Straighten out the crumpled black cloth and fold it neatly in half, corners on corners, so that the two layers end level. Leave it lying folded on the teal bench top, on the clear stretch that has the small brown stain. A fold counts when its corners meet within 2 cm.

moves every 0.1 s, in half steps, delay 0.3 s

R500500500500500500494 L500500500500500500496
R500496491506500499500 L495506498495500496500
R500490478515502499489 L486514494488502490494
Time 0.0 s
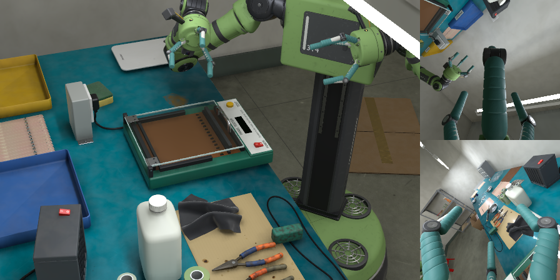C538 R493724616503519402402521501102e481771709 L564707597404516479520492402102e659754595

R499484462526504498500 L475524490479504481500
R499482454533506499493 L466532486474504475496
R497486450539506498500 L463538485470504473500
R497492454542506499494 L463540485469504471497
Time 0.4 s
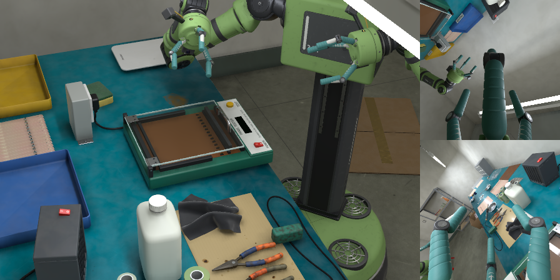C538 R493722613502527404402521504090e476764705 L562709596404520479518485403094e658753594

R499502458542506499500 L465542489469508471500
R499514462543508500494 L465542489468510469496
R500532466543508500500 L466544491468510469500
R501548470542508499493 L468544490470510468496
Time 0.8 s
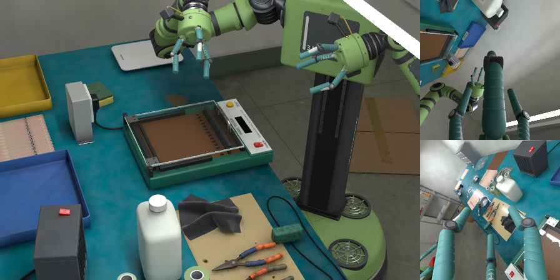C538 R492720604499551414403520513076e471747689 L555716594408533477510464407086e653749592

R501566475542508499500e509468461 L470546493471512470500
R499580480542508499495e504466478 L471548492473514469496
R498596483543508500500e501474488 L472550494473516469500
R498608488540508500494e501484493 L474548493473516469497
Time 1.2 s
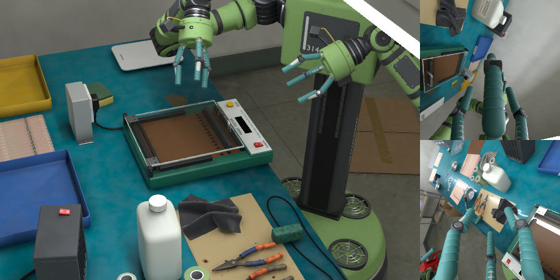C538 R492729598496572431404516523062e473740678 L549725592415546475495446416078e648745590

R499618489538508500500 L476552497473516469500
R499622494536508500495 L478550496473518469496
R502622495536508500500 L480554497475518468500
R502622495534508500500 L482554496477520469496
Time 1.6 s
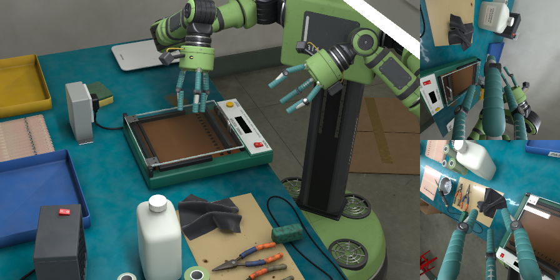C538 R492748595493588453405509531051e474737676 L544734591422557475475435429070e643742589

R502620490534506500500 L483556498477520469500
R503620485534504496500 L483554498477522469496
R505616479534502492500 L484556499479524468500
R505608475530500489500 L484556499482524469496
